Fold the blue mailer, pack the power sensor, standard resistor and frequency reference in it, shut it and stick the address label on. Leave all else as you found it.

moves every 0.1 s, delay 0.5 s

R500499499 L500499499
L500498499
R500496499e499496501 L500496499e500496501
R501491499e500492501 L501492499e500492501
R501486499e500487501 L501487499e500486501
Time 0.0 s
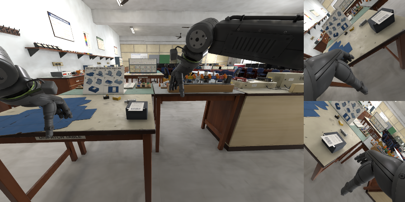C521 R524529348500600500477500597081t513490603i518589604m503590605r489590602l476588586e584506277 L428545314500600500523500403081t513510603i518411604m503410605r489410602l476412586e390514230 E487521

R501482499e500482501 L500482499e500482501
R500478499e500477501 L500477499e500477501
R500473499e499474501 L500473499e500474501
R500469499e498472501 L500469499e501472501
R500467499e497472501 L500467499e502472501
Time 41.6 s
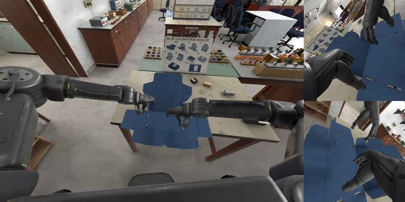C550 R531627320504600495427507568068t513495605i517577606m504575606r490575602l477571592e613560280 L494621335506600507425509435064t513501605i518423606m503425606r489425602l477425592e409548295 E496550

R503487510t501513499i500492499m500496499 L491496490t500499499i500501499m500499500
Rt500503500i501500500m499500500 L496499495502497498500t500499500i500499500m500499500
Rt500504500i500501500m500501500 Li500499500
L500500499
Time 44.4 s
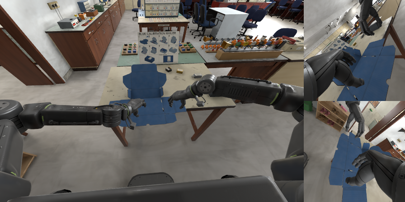C550 R533614332501600499406502533039t513513605i518565605m504565605r490566602l477567592e612552282 L484616327517595526449531420052t512493605i518429605m503428605r489428602l477426592e393563281 E496550

hold
hold
hold
R484504512500498498500 L498506494505498497500
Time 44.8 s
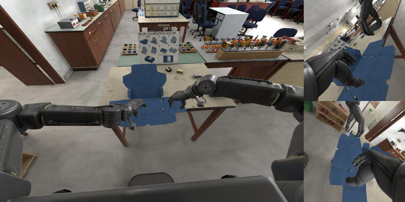C550 R533613332501600499406501533039t513513605i518565605m504565605r490566602l477567592e612552283 L484615326517595527449532420052t512493605i518429605m503428605r489428602l477426592e392563282 E496550

R469509528500495497500 L496512490510497495500
R456513539499494496500 L494518487514496492500
R452514542499493496500 L493519486516496491500
R452514541500494496500 L493519484516495491500
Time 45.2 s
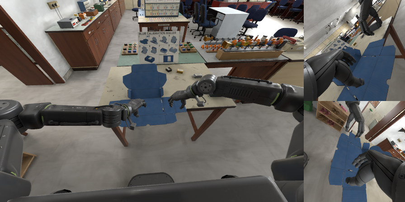C550 R533614332501600499406502533039t513513605i518565605m504565605r490566602l477567592e612552282 L484615326517595526449532420052t512493605i518429605m503428605r489428602l477426592e392563282 E496550

R454514540500494496500e437510538 L494519483516495492500
R460519538501494496500 L495520484515495492500
R467527534501495497500 L495521486514496493500
R478540528 L497523489512497494500e504525484
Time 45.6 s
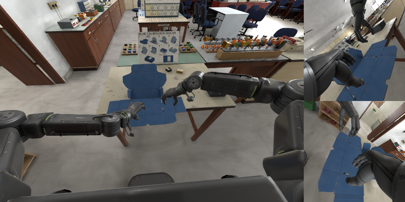C550 R524617342505600497404505528039t513513605i518565605m504565605r490566602l477567592e603554292 L483619324522590538454543422052t513493605i518429605m503428605r489428602l477426592e390570278 E496550

R488548521 L498524492510498495500e506521490
R496546514 L499527497e507517495
R500539508501500500500 L499528501504499498500e508514498
R501530503 L500530503
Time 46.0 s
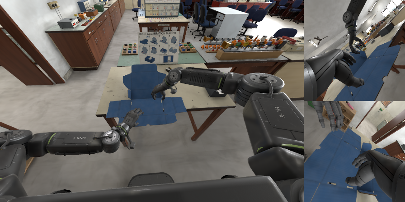C550 R509623356510599497403510521039t513513605i518565605m504565605r490566602l477567592e583558305 L481626319527579555464561429052t513493605i518429605m503428605r489428602l477426592e389583269 E496550

R501524500 L500528504
R500515499 L500520503
R501508499 L500510502
hold
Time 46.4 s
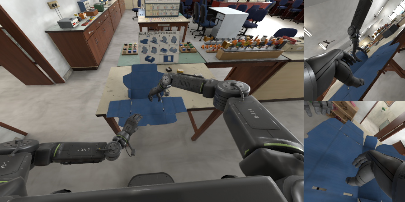C550 R505638363511599497402511519039t513513605i518565605m504565605r490566602l477567592e570567308 L480634318530571563469570436052t513493605i518429605m503428605r489428602l477426592e391591264 E496550

hold
Ri500503501
Rm499502501
Ri500504501m499503501
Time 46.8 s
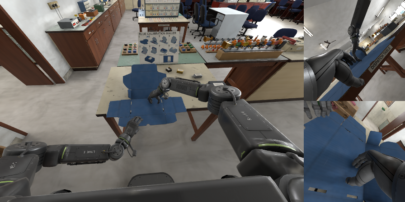C550 R504644364510599498402510519038t513513605i518563605m504564605r490566602l477567592e566573309 L480643320530570565470571437052t513493605i518429605m503428605r489428602l477426592e394595264 E496550

Ri500505501
L501500501
hold
Ri500506502m500504502
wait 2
Ri500507501
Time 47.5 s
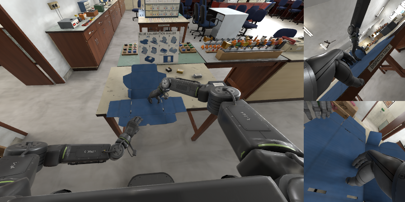C550 R504644365509600498402510519038t513513605i518563605m503564605r490566602l477567592e566573309 L480644320530570564470571436052t513493605i518429605m503428605r489428602l477426592e394595264 E496550

hold
L500499505
Ri500507500 L500497512499500500500
L499491518497500501500
Ri500507500m500503500 L500482519493500503500
L500473521489500506500e495474519
Ri500507501 L501468524484500508500e496465526
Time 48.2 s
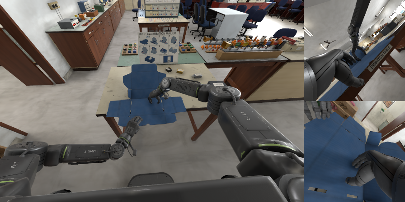C550 R504644365509600498402509519039t513513605i518564606m503565606r490566602l477567592e566573309 L480644320530570564470571436052t513493605i518429605m503428605r489428602l477426592e394595265 E496550

Rm500502501 L501467530482500509500t499493500e499459532
L501470534482501509500t499489500e503457533
Rm500501501 L501477539484501508500t499486500e509460533
Ri502505501 L500485543485500507500t498486500e514463532
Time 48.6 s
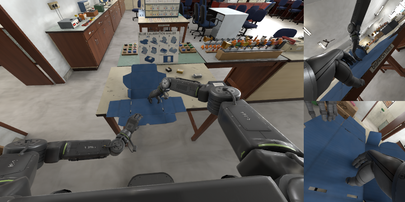C550 R504644365509600498402509519039t513513605i518564605m503565605r490566602l477567592e566573309 L480641325529573562469568434055t514496605i518429605m503428605r489428602l477426592e394593267 E496550

Ri502505500m500500501 L499494545488500505500t498487500e517471528
Ri503505500m500499500 L497501545492500504500t498487500e518481523
L497511542e518494517
Ri502504500 L497518536t498491500e517505512
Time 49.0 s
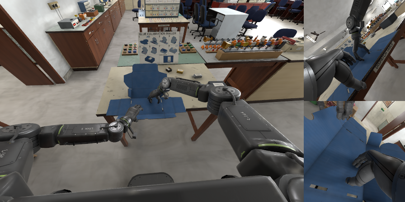C550 R504644365509600499402509520041t513513605i516566606m503567605r490566602l477567592e566573309 L480632333522586546464551422059t514501604i518429605m503428605r489428602l477426592e393581276 E496550

Rm501499501 L499512516e508505505
Ri501502501 L501494486t498493500e495500496
Rm501498501 L503483458504500499500t498494500e483502485
Ri501501501 L504484440508500497500e476513474
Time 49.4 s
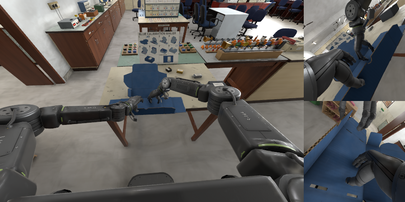C550 R504644365509600499402509520041t513513605i517567605m503567605r490566602l477567592e566573309 L479629347516593532460536415052t513493604i518429605m503428605r489428602l477426592e398570286 E496550

L496491440508497496500t499499500e475517470
Ri500501501 L481494451502491498500t500501500
Rm500499500 L467494463495485500500t501506500
L459493470490481502500
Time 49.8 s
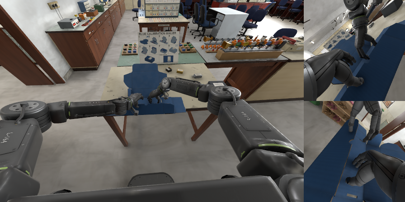C550 R504644365509600499402509519041t513513605i518567605m503566605r490566602l477567592e566573308 L479632353515594531460534415048t512489604i518429605m503428605r489428602l477426592e401570288 E496550

Ri500501500 L458493472487480503500t501505500
L460492473487480503500t501503500e483485483
Ri500500501 L465498475487481503500
Ri500500501m500501500 L471509478488482503500
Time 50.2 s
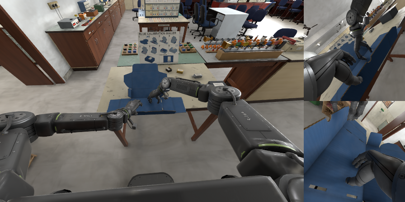C550 R504644365509600498402509519040t513513605i518567605m504565606r490566602l477567592e566573308 L477627335516591538464541416045t511486604i518429605m503428605r489428602l477426592e393574279 E496550

L476522482490484502500
Ri500499500 L481534486492485501500
L486533490494488501500
L493522494
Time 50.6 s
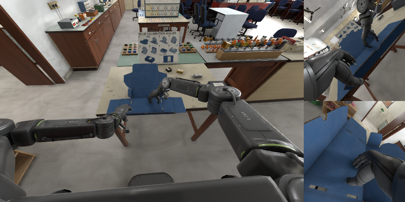C550 R504644365509600498402509519040t513513605i518567605m504564605r490566602l477567592e566573309 L463625325507596529484529406051t512492605i518429605m503428605r489428602l477426592e385571271 E496550

hold
hold
hold
hold
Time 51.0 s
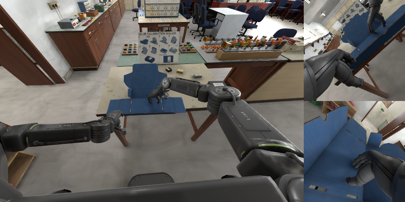C550 R504644365509600498402509519040t513513605i518566606m504565605r490566602l477567592e566573309 L454631318500598517502517402052t513493605i518429605m503428605r489428602l477426592e383572268 E496550

hold
Rm499500500
L500500502t500499500i500501500m500502500r500502500l500502500
Ri500499500 L497503514500503500500t500494500i500502500
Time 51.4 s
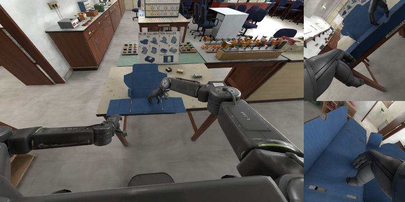C550 R504644365509600498402509519040t513513605i518566605m504565605r490566602l477567592e566573309 L452637317499599514508515401052t513493605i518429605m503428605r489428602l477426592e384574268 E496550

Rm500501500 L494506527500506500500t500499500m500501500l500501500e499492504
Ri500498501 L492504536500507500500i500501500e501489507
L494500540500508500500
L500497540500510500500
L506496539500512500500
L516494533500512500500
L525493524500510500500
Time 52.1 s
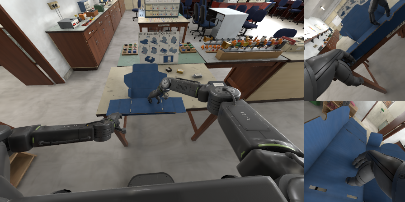C550 R504644365509600498402509519040t513513605i518566605m503565605r490566602l477567592e566573309 L450638321499599514506514401047t513490605i518430605m503430605r489430602l477428592e384574268 E496550

L534491510500507500500e517498522
L536491499i500498500
Rm500499500 L527494495
hold
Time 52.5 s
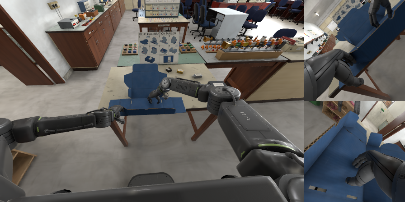C550 R504644365509600498402509519040t513513605i518565606m503566605r490566602l477567592e566573309 L450638336501599514492514401048t512491605i517431606m503430605r489430602l477427592e386570272 E496550

Ri500499500
hold
L501500500i501499499
hold
